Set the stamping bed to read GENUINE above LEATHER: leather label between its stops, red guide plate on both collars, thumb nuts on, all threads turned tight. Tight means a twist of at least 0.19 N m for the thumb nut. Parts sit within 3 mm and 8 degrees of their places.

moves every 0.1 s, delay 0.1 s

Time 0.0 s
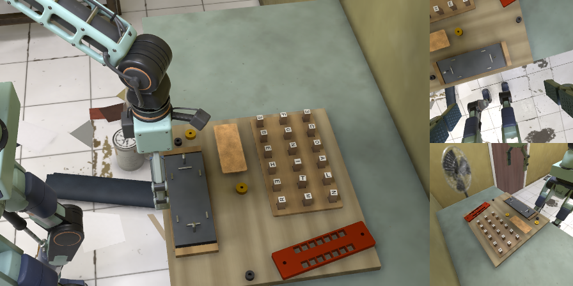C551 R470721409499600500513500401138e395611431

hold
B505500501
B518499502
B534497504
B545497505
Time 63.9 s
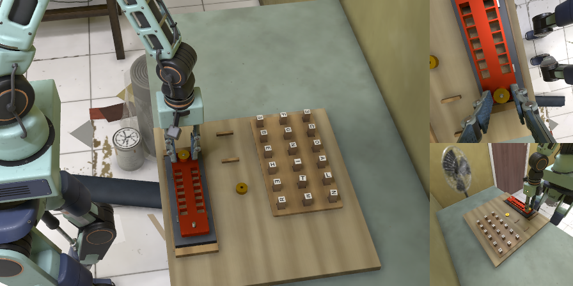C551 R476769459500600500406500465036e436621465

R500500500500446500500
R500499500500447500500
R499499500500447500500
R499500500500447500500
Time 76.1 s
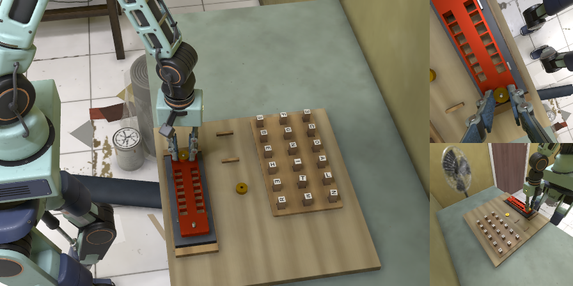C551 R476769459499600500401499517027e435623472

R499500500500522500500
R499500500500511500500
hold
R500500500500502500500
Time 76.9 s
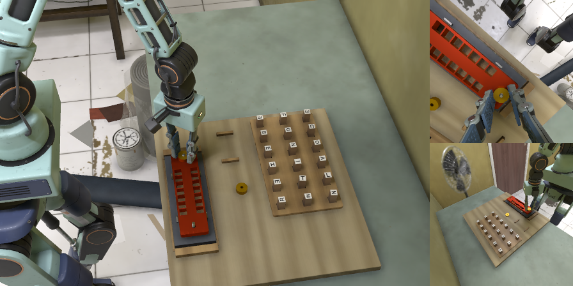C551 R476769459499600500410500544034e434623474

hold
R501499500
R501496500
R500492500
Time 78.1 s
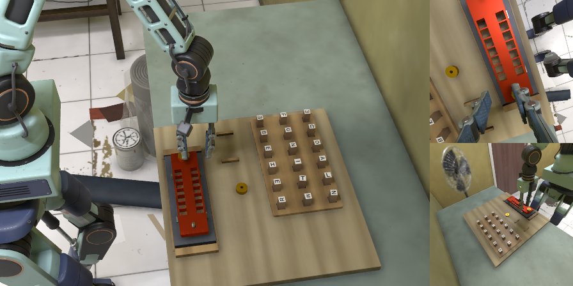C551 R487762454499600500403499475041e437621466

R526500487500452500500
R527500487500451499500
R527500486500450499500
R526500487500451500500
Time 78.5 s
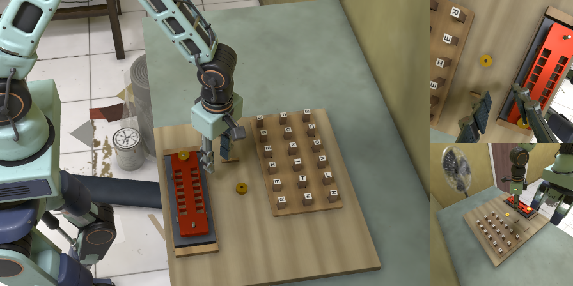C551 R499762448499600500446499416041e444624457

R525501488500453500500
R523503489500457500500
R517509491500468500500
R511515494500479499500
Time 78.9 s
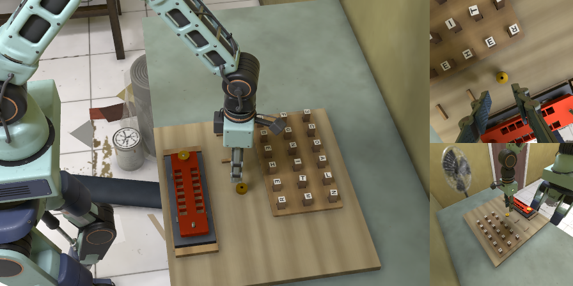C551 R508764443499600500505500400041e452628449

R506519497500489499500
R502520499
R501515500
R500508500
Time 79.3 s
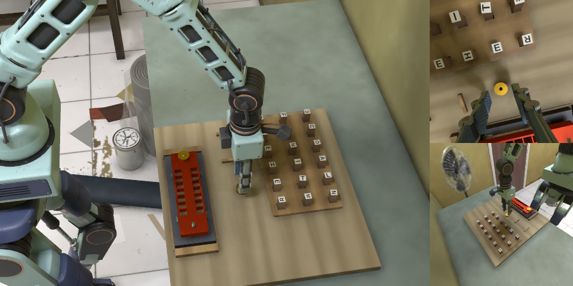C551 R510772442499600500515500401041e457632448

R500503500
hold
hold
R499504500
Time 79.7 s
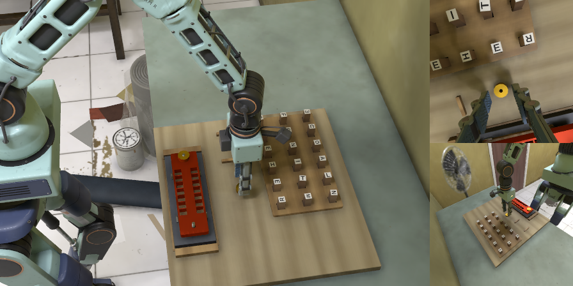C551 R510772442499600500515500401041e457633448

R499508500
R500510500
R501509500
R500508500
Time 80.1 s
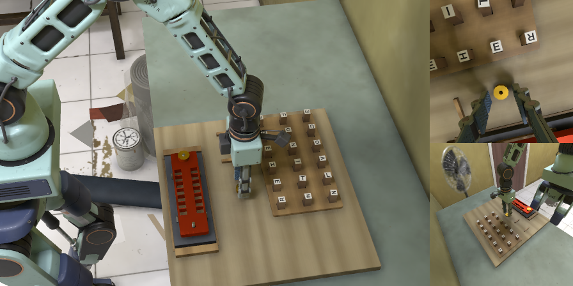C551 R510776442499600500515500401041e459634448

R500505500
hold
hold
R500500500501499500460
hold
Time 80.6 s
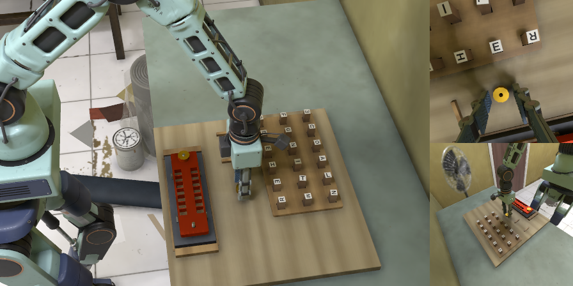C551 R510778442499600500515500401041e460636448

R500500500500500500500
hold
hold
hold
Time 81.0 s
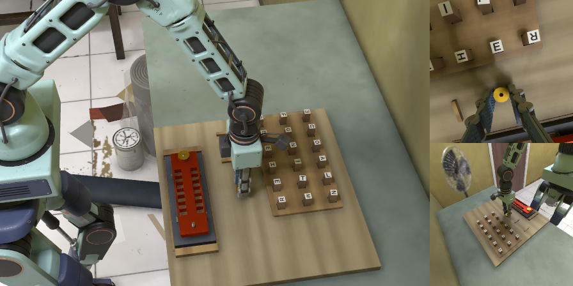C551 R510778443499600500516500401027e460636448

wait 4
R500501500
hold
hold
R500497500e498499505
R500492500e495495505
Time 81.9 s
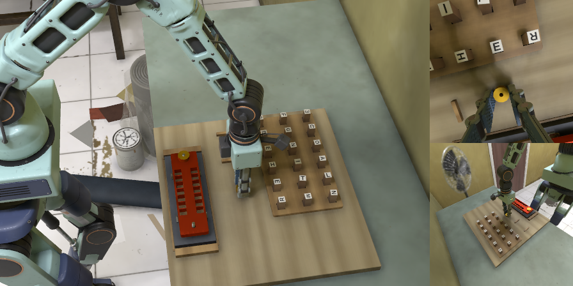C551 R510777442499600500516500401026e460635448

R499481500500498500500
R498472498500495500500
R495469494500485500500
R491473490500473501500
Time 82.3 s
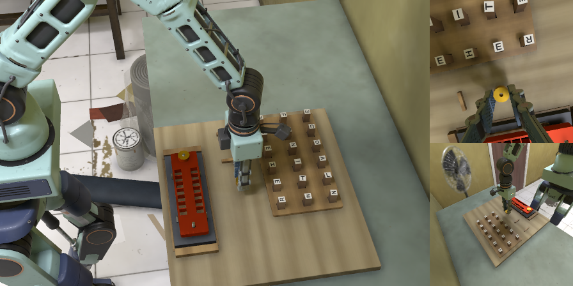C551 R509767441500600500527500404026e453629447

R488484486500461501500
R486494484500452500500
R484499482500449500500
R484499482500448500500
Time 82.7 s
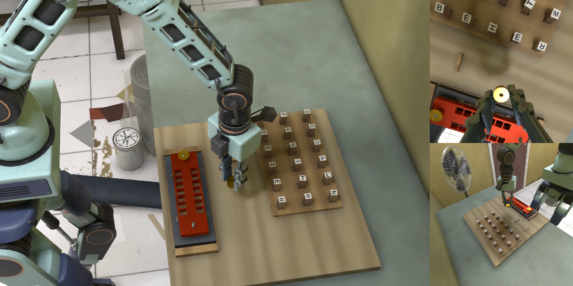C551 R503762435500600500582501442026e447624437

R484500482500447500500
R483500481500446500500
R483500481500446501500
R484499482500447501500
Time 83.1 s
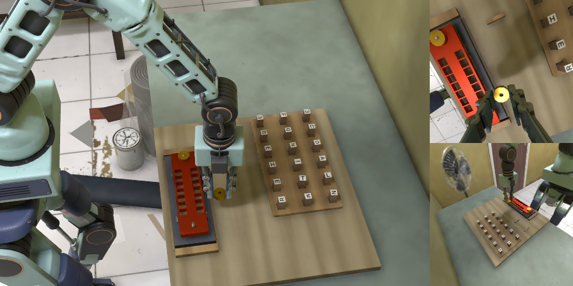C551 R496762427500600501599500510026e444623428

R484500482500448500500
R483500482500447500500
R483500482500446500500
R484500483500449500500
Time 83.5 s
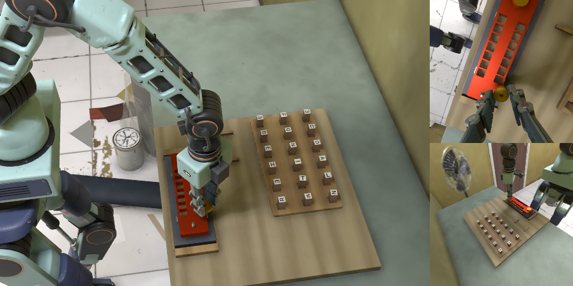C551 R488762419499600500554500584026e437621416

R486500485500455500500
R490500488500466500500e488503477
R494500493500480501500e491504479
R497501496500491501500e495503488
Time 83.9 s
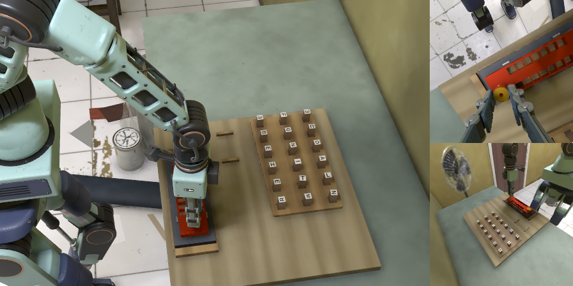C551 R484762414499600500506500600026e432622408

R500501499500497500500e498501495
R500500501
hold
hold
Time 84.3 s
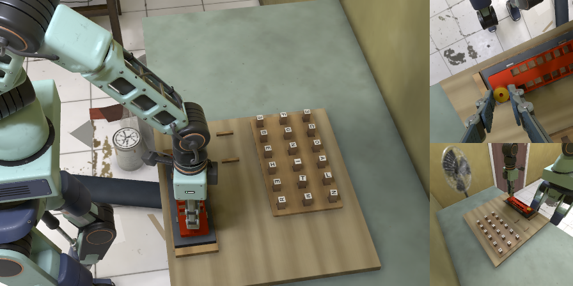C551 R484762413499600500501500600026e431623405

R500503500500500500500
R499506500e503504494
R499508500e503505492
R500507499e503505493
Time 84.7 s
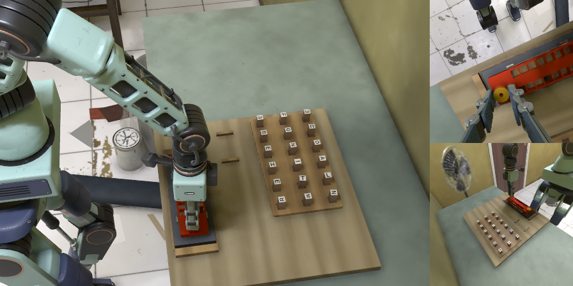C551 R483764413499600500501500600026e432623404

R500507500e503506493
R500506500e503505494
R500505500e502505494
R500504500e501504494
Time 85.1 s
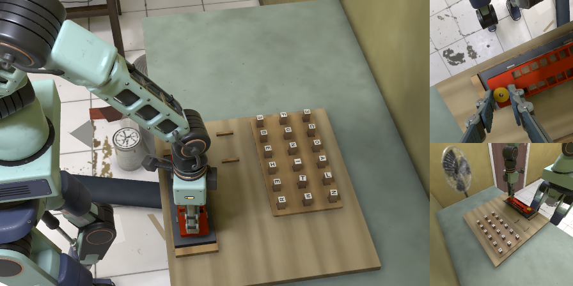C551 R483767413499600500501500600026e433626401

hold
hold
R500501500500507500500
R500501500500516500500
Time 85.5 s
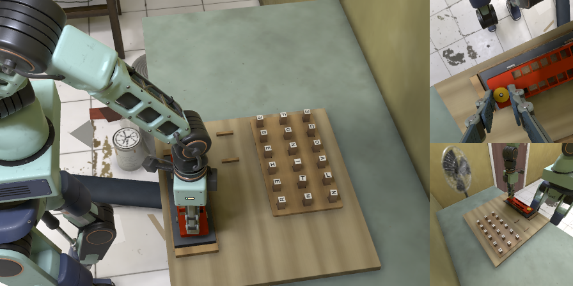C551 R483767413499600500505500600026e433627400

R500501500500531500500
R500501500500545500500
R500501500500552500500
R500501500500554500500
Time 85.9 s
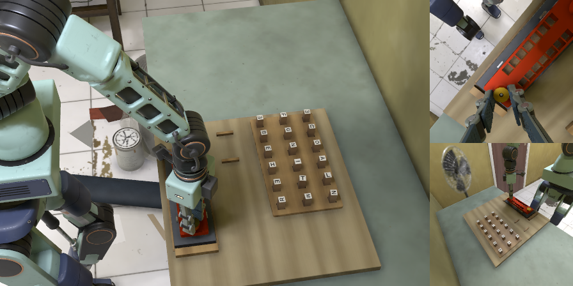C551 R483767413499600501553500585026e435625404

R500501500499554500500
R500501500499555500500
R500501500500554500500
R500501500500554500500
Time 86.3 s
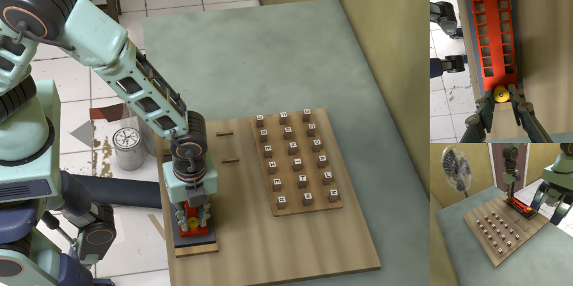C551 R483767413499600501600501508026e437623413

R500501501499553500500
R500501501499554500500
R500501500500554500500
R500501500500555500500
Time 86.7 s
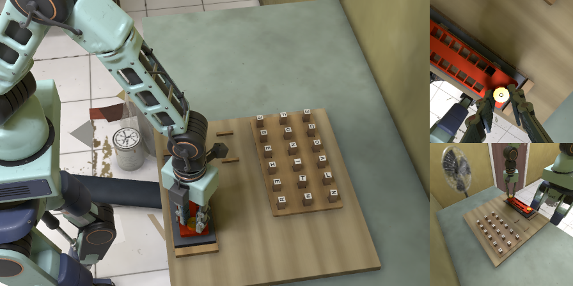C551 R483767413499600501574501433026e440622421

R501501500500554500500
R501501500500554500500
R501501500499554500500
R501501500500554500500
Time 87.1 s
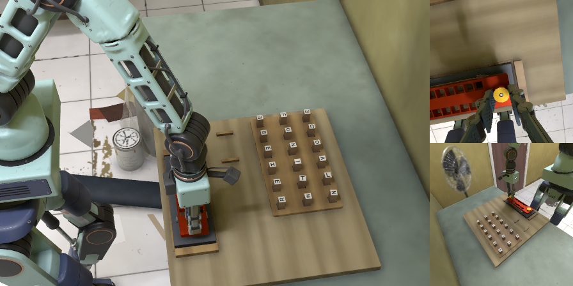C551 R483767413499600500501500400026e442622428

R501501500500554500500
R501501500499555500500
R501501500499554500500
R501501500500554500500
